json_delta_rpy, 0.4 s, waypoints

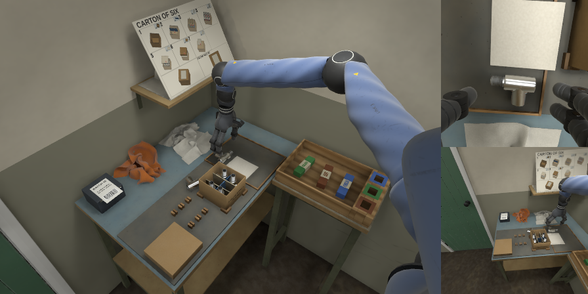R 937 -430 110, -2 0 -100, -27 96 1, 100, tips 0 -62 177, 15 60 178, -15 61 178. Base. Camera 147 194 988, 60 -45 -67, -60 -80 0

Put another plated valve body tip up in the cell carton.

{"arm": {"position": {"x": 5.0, "y": -2.6, "z": -69.7}, "rotation": {"roll": -0.4, "pitch": -0.6, "yaw": -3.4}, "thumb": {"thumb_x": 0.0, "thumb_y": -0.4, "thumb_z": -0.2}, "index": {"index_x": 0.0, "index_y": -0.1, "index_z": -0.2}, "middle": {"middle_x": 0.0, "middle_y": 0.4, "middle_z": 0.0}}}
